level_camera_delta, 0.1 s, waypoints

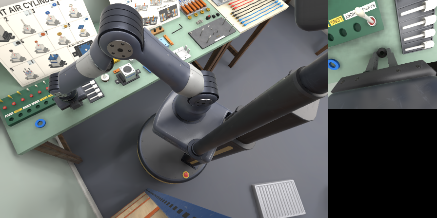R -297 794 336, -8 99 10, 81 0 59, 27. Base. Camera 1608, 12 91 39, 99 -13 0

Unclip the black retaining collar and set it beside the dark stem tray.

R500500500500500500509 B500500500
